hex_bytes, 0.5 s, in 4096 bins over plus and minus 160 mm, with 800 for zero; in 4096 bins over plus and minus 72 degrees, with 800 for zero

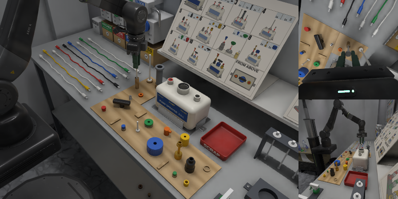R -49 591 939, 0 100 -1, 27 1 96, 19. Base. Camera 1510, 1 65 76, 100 -1 0

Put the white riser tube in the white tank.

8047FD7FE7FB8037FFE5D800800800
